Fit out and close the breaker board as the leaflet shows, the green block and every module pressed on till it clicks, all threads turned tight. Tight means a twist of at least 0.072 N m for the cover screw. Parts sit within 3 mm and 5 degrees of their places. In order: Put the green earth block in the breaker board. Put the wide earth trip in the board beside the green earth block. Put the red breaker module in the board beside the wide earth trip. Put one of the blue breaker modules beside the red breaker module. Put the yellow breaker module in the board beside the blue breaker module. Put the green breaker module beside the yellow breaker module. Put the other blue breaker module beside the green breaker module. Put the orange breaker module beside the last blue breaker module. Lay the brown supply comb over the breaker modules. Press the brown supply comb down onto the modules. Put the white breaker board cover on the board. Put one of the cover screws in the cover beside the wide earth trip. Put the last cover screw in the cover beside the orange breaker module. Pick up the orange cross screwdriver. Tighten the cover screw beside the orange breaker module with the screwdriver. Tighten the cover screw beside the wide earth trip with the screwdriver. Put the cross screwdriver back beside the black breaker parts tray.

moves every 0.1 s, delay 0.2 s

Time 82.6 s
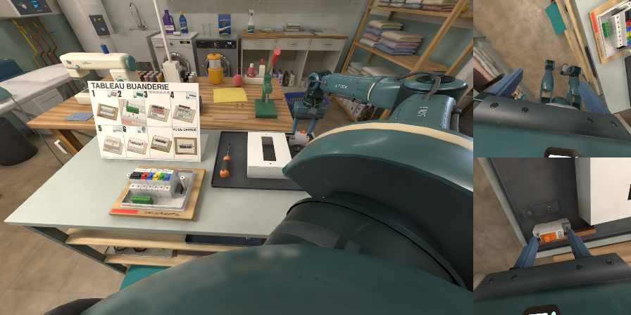C544 R568615398500600500400500505058e590543328 L415551256500600500571500570110e381516192 E455544

R499502500500500500460
R500500500
hold
R501500500500500500460
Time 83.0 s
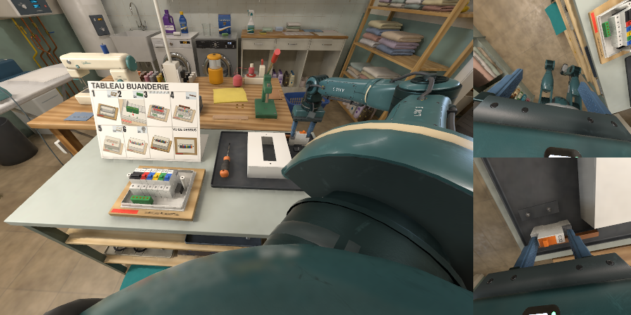C544 R568617398500600500400500504049e589544328 L415551256500600500571500570110e381516192 E455544

R500500500500500500490
R500500500500501500490
R500499500500500500490
R500492500
R500483500
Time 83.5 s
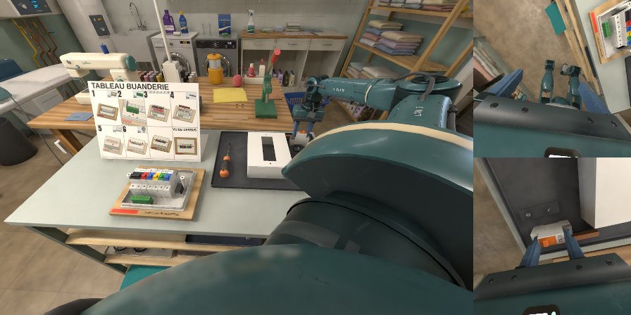C544 R568617398500600500400500505044e589544328 L414551256500600500571500570110e381516192 E455544

R500470500
R500460499
R499454499
R495454497500501500500
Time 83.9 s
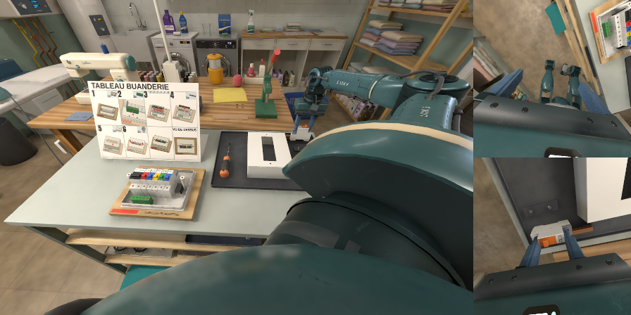C544 R568605398500600500400500504044e591542326 L414551256500600500571500570110e381516192 E455544

R481464489499507500500e503501498
R465476480499515500500e503502498
R449488471499520500500e501502499
R439497465499524500500
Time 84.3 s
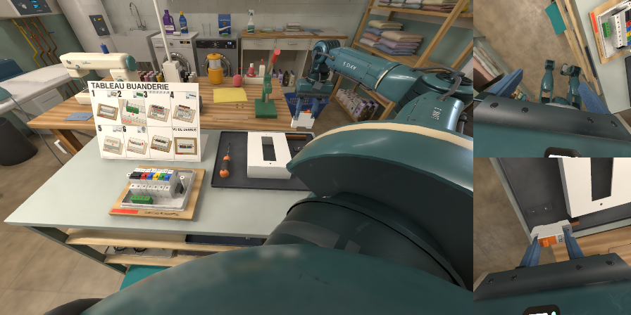C544 R560589394500600500401500516044e592542325 L414551256500600500571500570110e381516192 E455544

R435501463499525500500
R434502463499525501500
R434502462499526501500
R434502462498526501500
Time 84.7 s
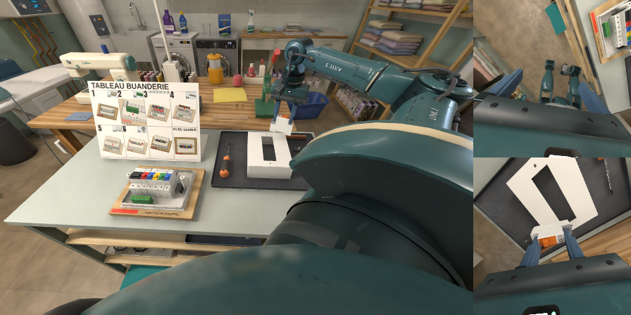C544 R533589379501600501413500550044e589543328 L415551256500600500571500570110e381516192 E455544

R434502462498525501500
R434502463499525500500e462504527 Le500500501
R435501463499524500500
R436500464499523500500
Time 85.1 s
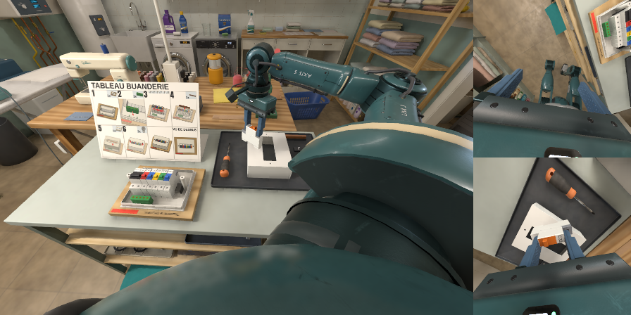C544 R505590362501600500438500578044e576545339 L414551256500600500571500570110e381516192 E455544

R439502464499524500500
R442501466500525501500
R443501468500525501500
R444500469500523500500
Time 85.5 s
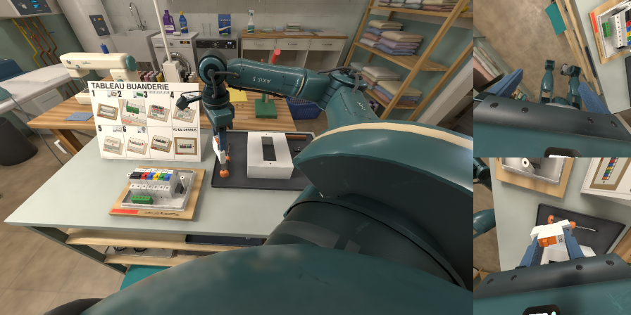C544 R478590347500600500469500595044e553548348 L415551256500600500571500570110e381516192 E455544

R449500471500520500500e447498504
R457500475500518501500
R469500482500513501500
R480500489499508500500
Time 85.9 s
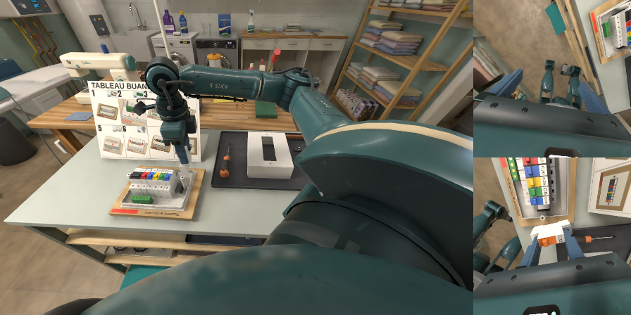C544 R457590335500600500499500600044e530547351 L415550256500600500571500570110e381516192 E455544

R490500495500504500500
hold
hold
hold
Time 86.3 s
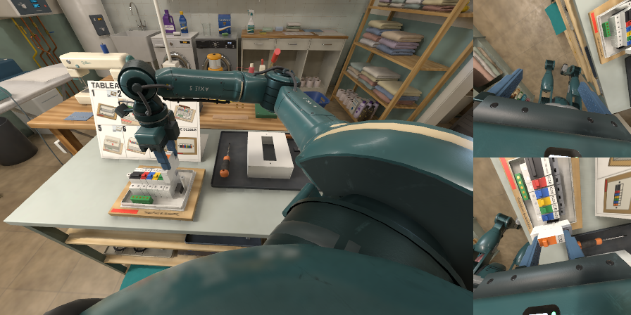C544 R451590332500600500507500600044e523548350 L415550256500600500571500570110e381516192 E455544

hold
R501507501
R502516501
R502526501
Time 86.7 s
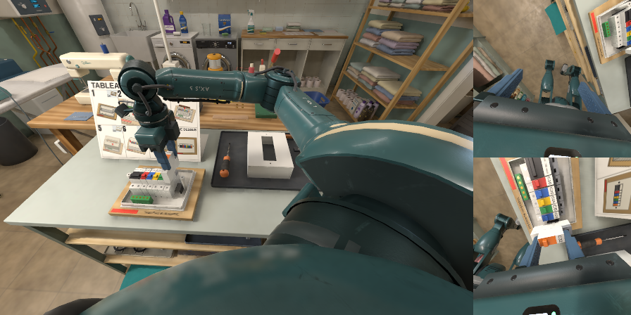C544 R451591332500600500507500600044e524548350 L415550256500600500571500570110e381516192 E455544

R501530500
R499527500
R498521500
R498516500
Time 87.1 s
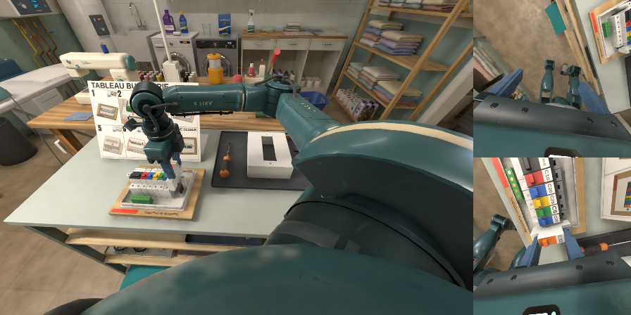C544 R452603332500600500507500600044e525553350 L415550256500600500571500570110e381516192 E455544

R499515500
R500514500
R500513500
R500513500
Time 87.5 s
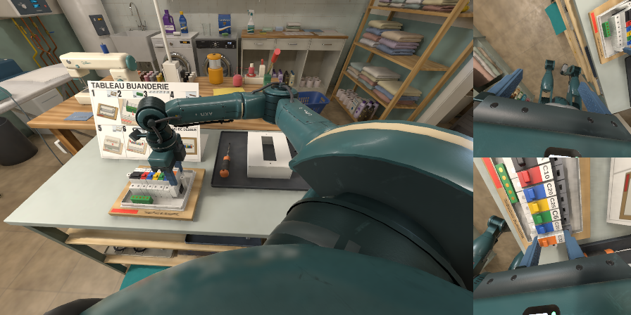C544 R451610332500600500506500600044e525556349 L414550256500600500571500570110e381516192 E455544

R500515500
R500513500499501500500
hold
hold
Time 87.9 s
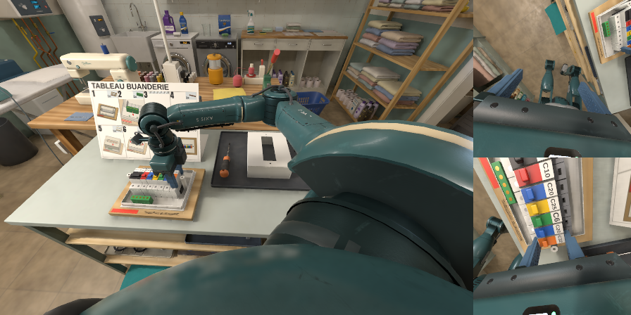C544 R451612332499600500507500600044e525557349 L414551256500600500571500570110e381516192 E455544

hold
R502507501
R502504501
R501501501
R501498501
hold
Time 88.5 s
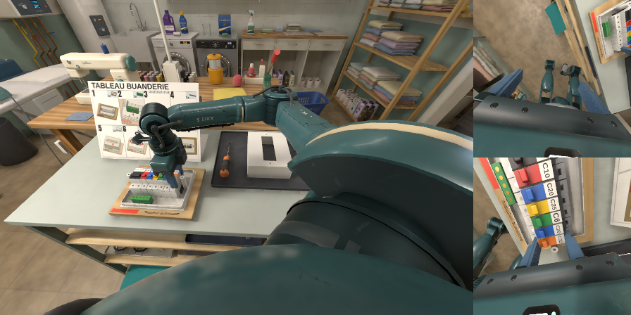C544 R451611332499600500507500600044e525557349 L414550256500600500571500570110e381516192 E455544

R502497501
hold
hold
hold
R501498501
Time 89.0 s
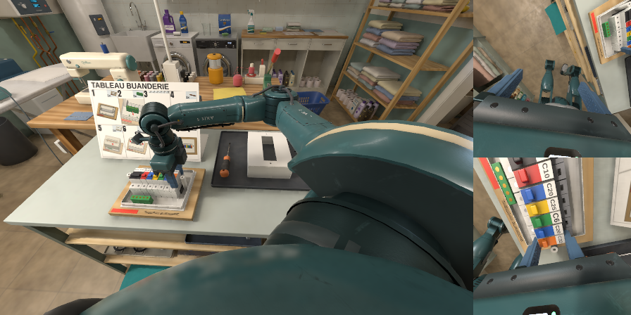C544 R451611332499600500507501600044e525557349 L415550256500600500571500570110e381516192 E455544

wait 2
R502499501
hold
R502499501500500499514
R502500501
R501500500
hold
R500496500
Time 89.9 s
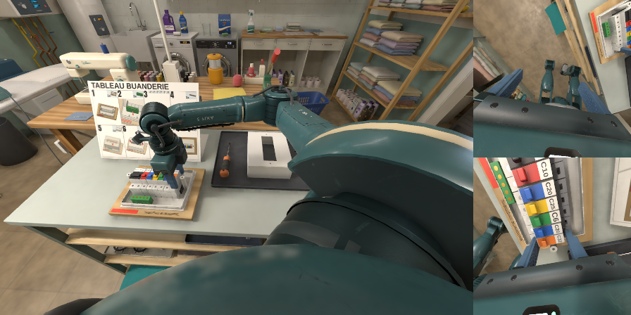C544 R451611332500600500507501600057e525557349 L414550256500600500571500570110e381516192 E455544

R500488500
R504477502
R510468505
R525470514500500500487
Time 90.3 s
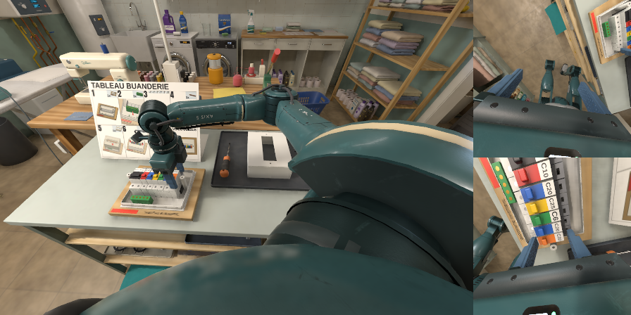C544 R451608332500600499507501600058e526555349 L414550256500600500571500570110e381516192 E455544

R543483525
R557495533500500500476
R563500536
R565500537500500500486
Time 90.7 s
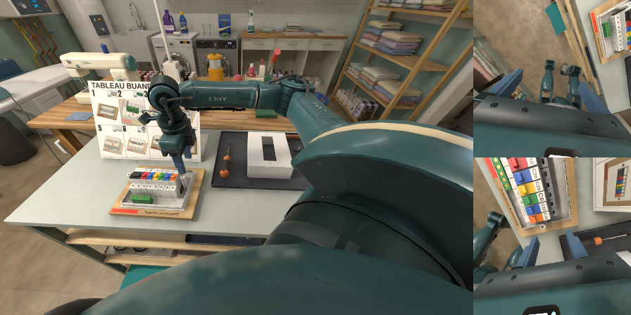C544 R465598340500600500507500600044e544551350 L414550256500600500571500570110e381516192 E455544

R565500537
R566500538
R565500538
R565500538
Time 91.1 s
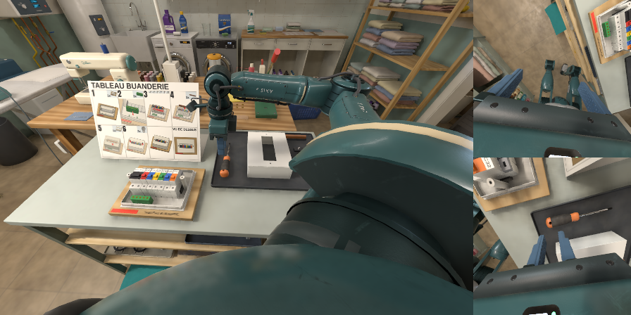C544 R493598356499600500507501600025e571548342 L414550256500600500571500570110e381516192 E455544

R565500538
R565500537501500500500
R564500536
R561500536
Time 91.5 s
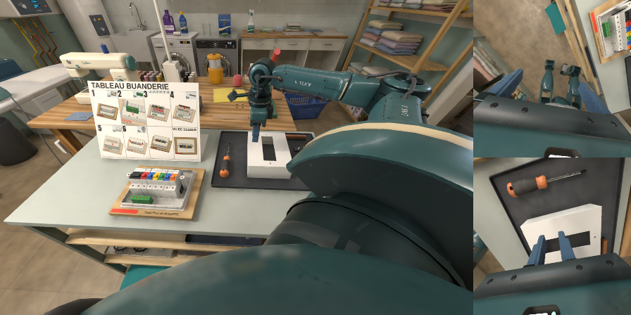C544 R521598373500600499507501600025e587544330 L414550256500600500571500570110e381516192 E455544

R559501535
R558501534
R558500533
R556502532
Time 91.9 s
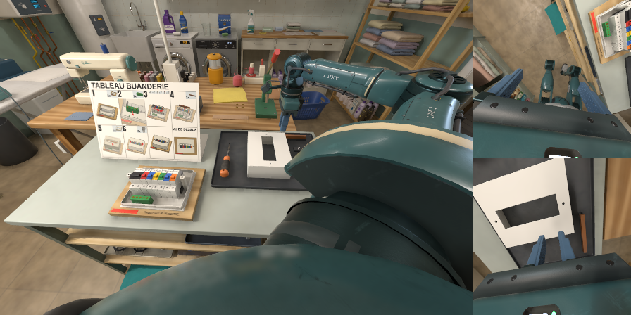C544 R548598388499600499507501600025e592542326 L415550256500600500571500570110e381516192 E455544

R552506531501500499500
R540516525
R524528515
R510533507
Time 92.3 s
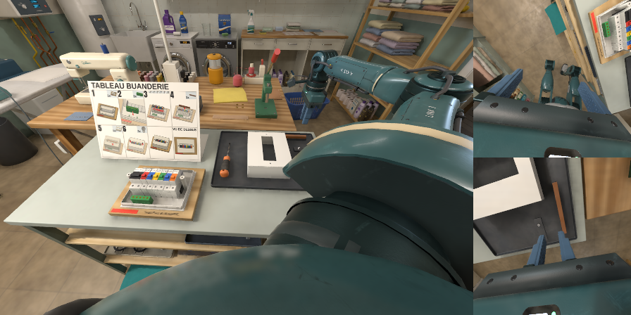C544 R571600401499600499507501600025e589543328 L414550256500600500571500570110e381516192 E455544

R502528503
R499517501
R499507500
hold
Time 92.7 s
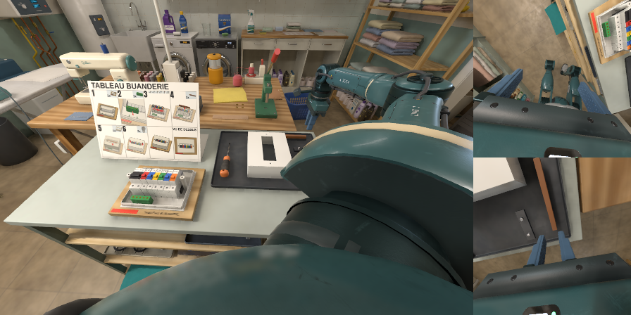C544 R576612403500600499507501600025e587544330 L414550256500600500571500570110e381516192 E455544

hold
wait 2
R499505502500499500500
R499511503
R499517502500499500500
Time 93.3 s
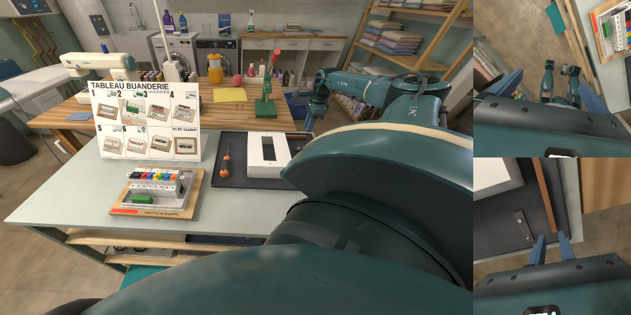C544 R576613404500600500507500600025e587545330 L414550256500600500571500570110e381516192 E455544

R499520501501499500500
R499519501
R500514501500500500475
R500507500
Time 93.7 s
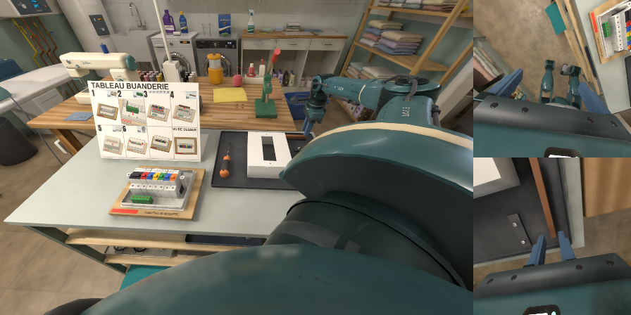C544 R575621404500600500505500600025e585547332 L415550256500600500571500570110e381516192 E455544

hold
hold
R500498500
R500491500
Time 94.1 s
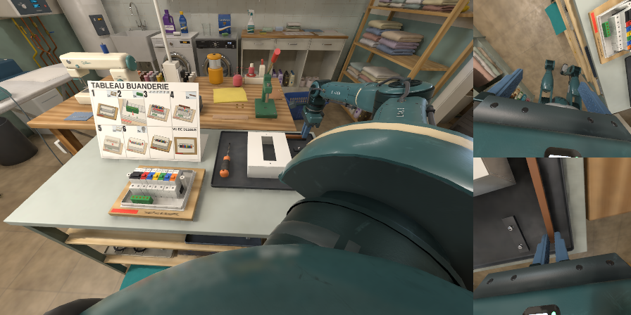C544 R575623404500600500505500600011e585547332 L415550256500600500571500570110e381516192 E455544

R500482500
R500468499
R500457499
R498453498
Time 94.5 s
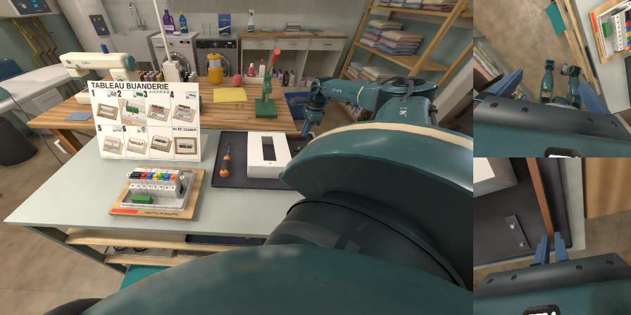C544 R575618404500600500505500600011e586545331 L414550256500600500571500570110e381516192 E455544

R492455495
R474467486
R456481476
R441493468
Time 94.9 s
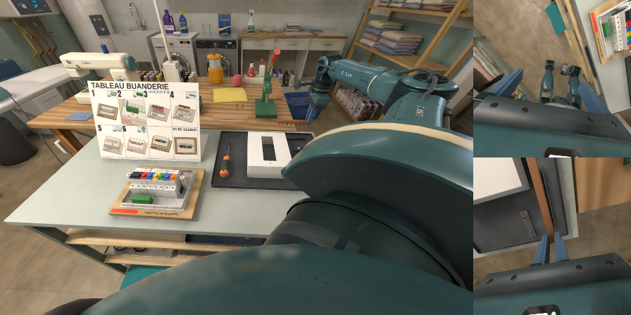C544 R572599403500600500505500600011e589542328 L414550256500600500571500570110e381516192 E455544

R434500464
R430502462498500501500
R429503461
R430503461
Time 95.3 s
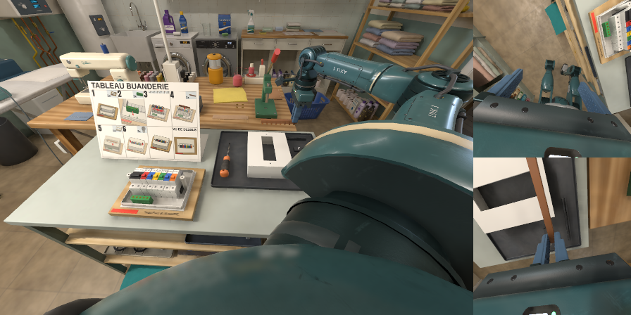C544 R547595389501600501505499600011e590542327 L414550256500600500571500570110e381516192 E455544

R430502462499501501500
R430502462
R430502462e462513527
R432502463499500500500e457512526
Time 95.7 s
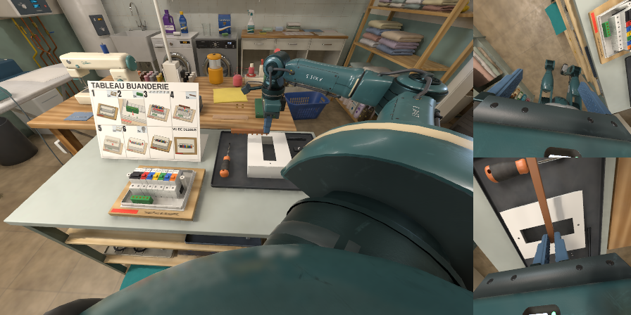C544 R518596373500600500506500600011e581547335 L414550256500600500571500570110e381516192 E455544

R433501464e450512525
R436503464e447513521
R438502466e444511517
R440501467e442508513
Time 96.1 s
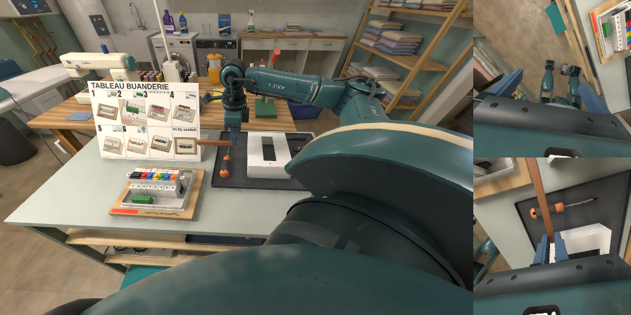C544 R488597357500600500506500600011e559552346 L415551256500600500571500570110e381516192 E455544

R441501468e441507508
R446500471
R453501475500501501500
R466501482
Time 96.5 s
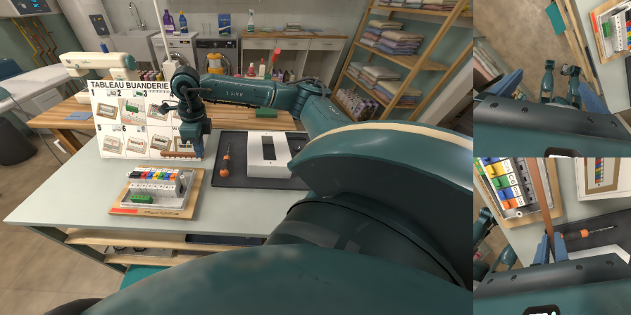C544 R463597343500600500506500600011e534555350 L415550256500600500571500570110e381516192 E455544

R478500488
R490500494
hold
hold
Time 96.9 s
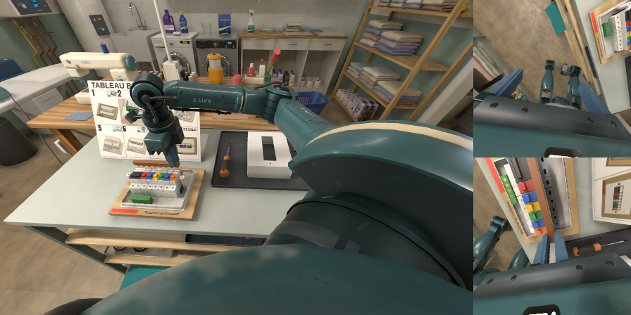C544 R449597336500600500507500600011e523556349 L415550256500600500571500570110e381516192 E455544

hold
R500499506499499496500
R499500511499499492500e487491499
R498504510500499492500e487489499
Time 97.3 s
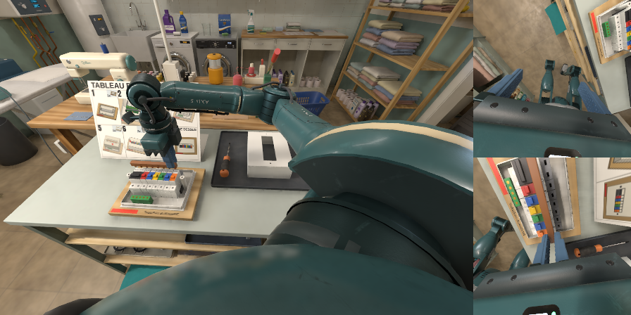C544 R449597337502600500507500600011e522556349 L414550256500600500571500570110e381516192 E455544

R499509508500500494500e491493499
R500512505500500497500
R500512502
R500507500
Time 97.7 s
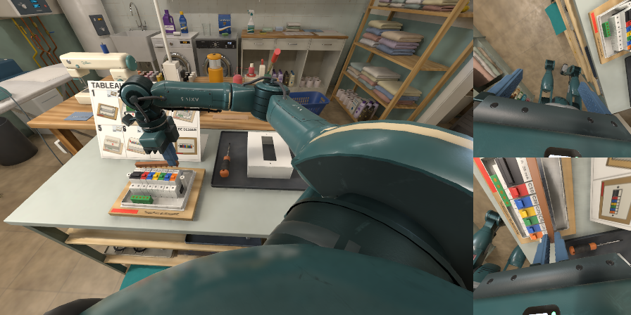C544 R449601340511599499507500600011e518553348 L415550256500600500571500570110e381516192 E455544

hold
hold
R500502500
R499504500
R499506500
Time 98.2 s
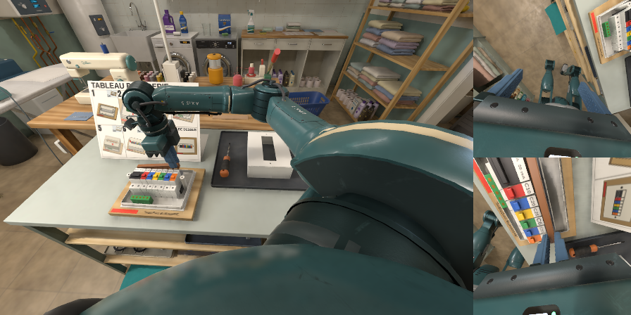C544 R449603340511599499506500600011e518554348 L415550256500600500571500570110e381516192 E455544

R500506500500500499500
R501504500
hold
hold
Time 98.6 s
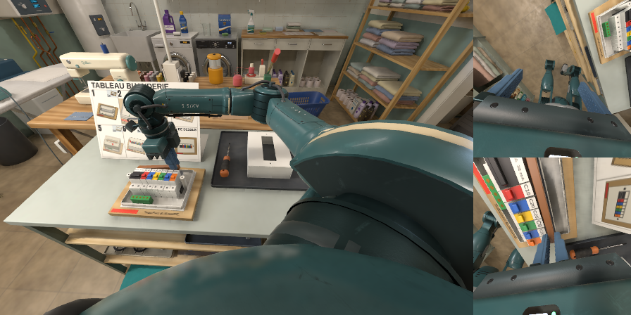C544 R449605340511599499506500600011e518555348 L415550256500600500571500570110e381516192 E455544

hold
R501500500500500500514
R501500500500500500508
hold
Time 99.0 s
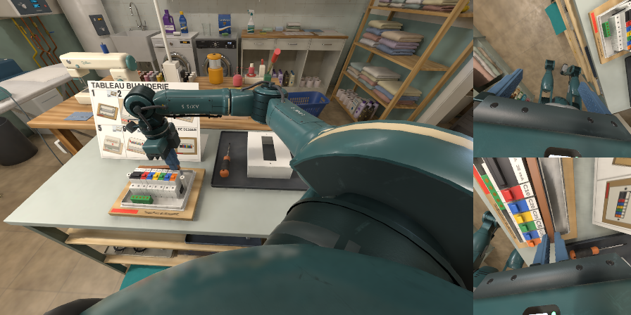C544 R449605340511599499506500600017e518555348 L415550256500600500571500570110e381516192 E455544

hold
R497498501
R494494503500500502500
R489494506500500506500
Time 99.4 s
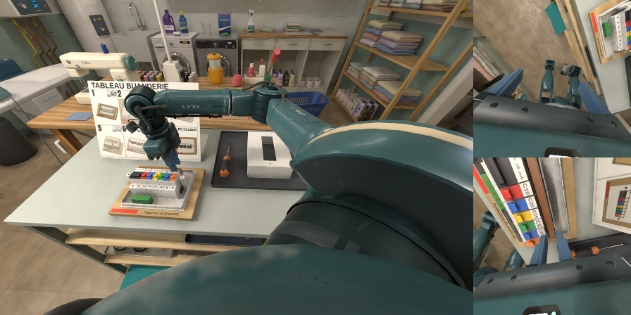C544 R449605340511599499506500600019e518555348 L414550256500600500571500570110e381516192 E455544

R483497510501500509500
R483503510501500508500
R490509505
R497513502
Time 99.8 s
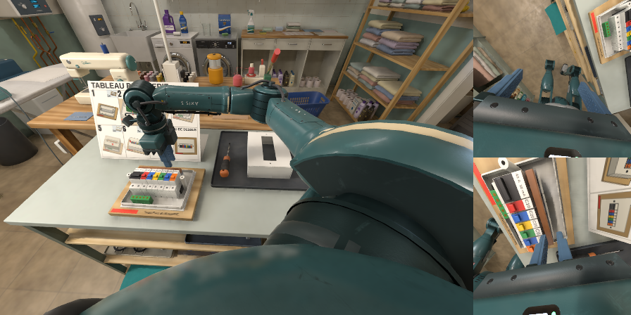C544 R442604344501600500506500600019e517555348 L414550256500600500571500570110e381516192 E455544

R500514501
R500510500
hold
hold
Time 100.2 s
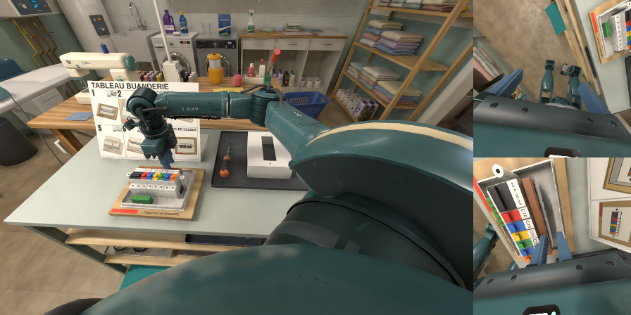C544 R442608345500600500506500600019e517557348 L414550256500600500571500570110e381516192 E455544

hold
R501496500
R503487500500501500507
R513476503500506501500
R527472507500512500520
R545481512500520500500
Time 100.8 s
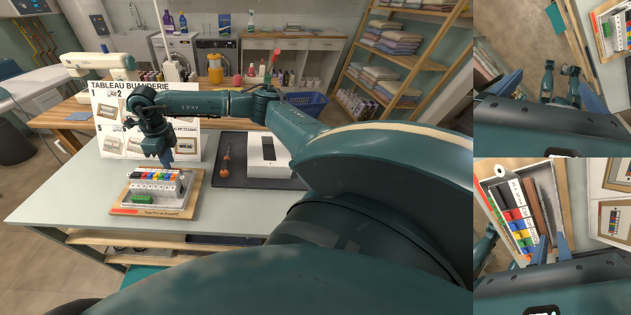C544 R443604344500600500508500600025e520555349 L415550256500600500571500570110e381516192 E455544

R558493515500526500520
R564500517499529500500
R565500517499529500519
R566501517499529499500
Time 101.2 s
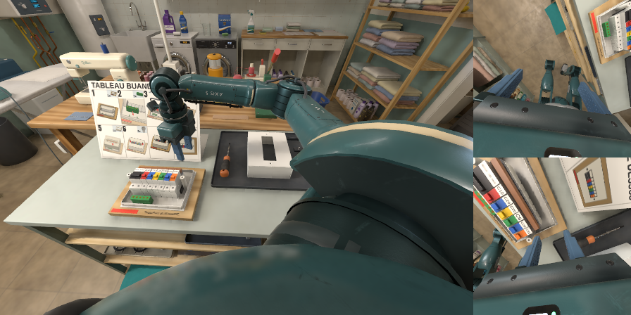C544 R463598350499600501539500592053e542553350 L414550256500600500571500570110e381516192 E455544

R565501517499529499507
R565501517499529499500
R565500517500529499500
R565500517500529500500
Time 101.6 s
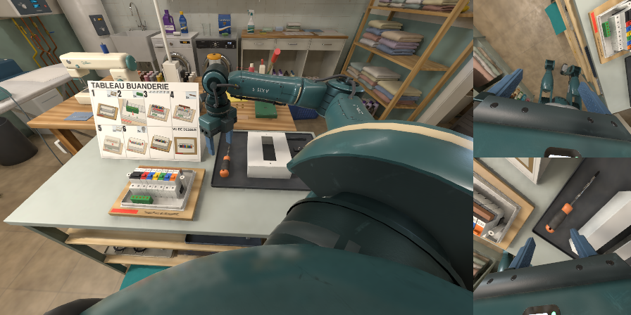C544 R491598357499600500574501567070e569549342 L414550256500600500571500570110e381516192 E455544

R565500517500529500500
R565500518500529499500
R563501517500529499500
R556507515499526500500
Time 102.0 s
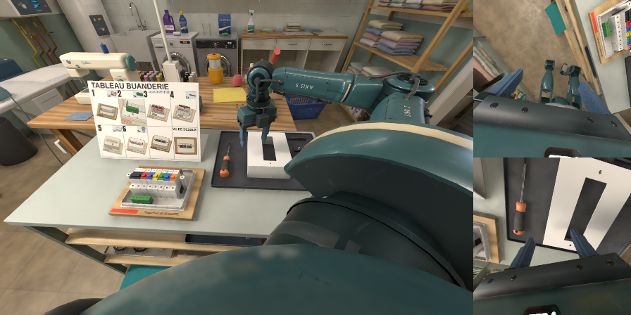C544 R520598365499600500596501529070e589543328 L414550256500600500571500570110e381516192 E455544

R546512512500521500500e517494479
R527516507500512500500
R510517503
R502512501500500499500
